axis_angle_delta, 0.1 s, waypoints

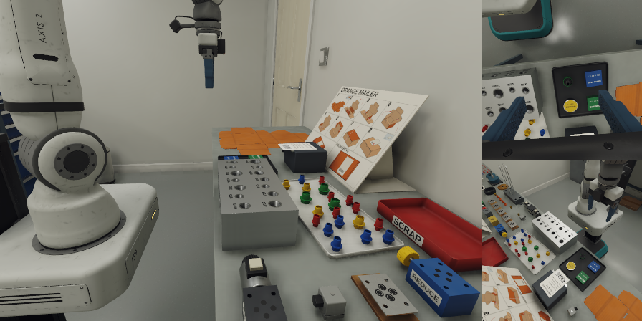R 323 278 1084, 0 0 -100, 0 100 0, 89. Base. Camera 350 -456 1114, 8 94 -34, 100 -8 1

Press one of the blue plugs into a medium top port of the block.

position: 4.6 -7.6 -3.5; gripper: 3.1
